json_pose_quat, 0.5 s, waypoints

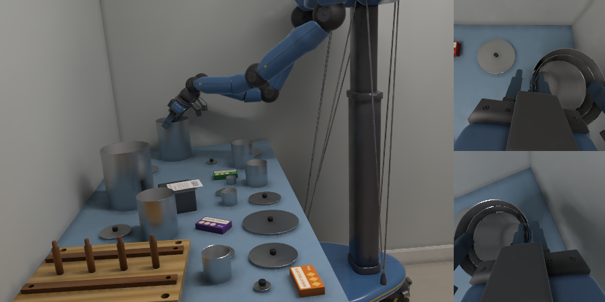R 698 -311 178, 63 -16 -76, -22 -98 2, 18. L 730 -160 179, 63 -13 -76, -23 -97 -2, 31. Base. Camera 501 1814 574, -2 -96 -27, -100 4 -8
{"right": {"position": [0.698, -0.311, 0.178], "rotation": [0.047, 0.934, -0.098, 0.341], "gripper": 0.018}, "left": {"position": [0.730, -0.160, 0.179], "rotation": [0.031, 0.932, -0.111, 0.343], "gripper": 0.031}, "base": [0.000, 0.000, 0.000]}

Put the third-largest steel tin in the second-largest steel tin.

{"right": {"position": [0.699, -0.305, 0.189], "rotation": [0.038, 0.934, -0.103, 0.339], "gripper": 0.021}, "left": {"position": [0.729, -0.162, 0.190], "rotation": [0.037, 0.933, -0.107, 0.341], "gripper": 0.022}}
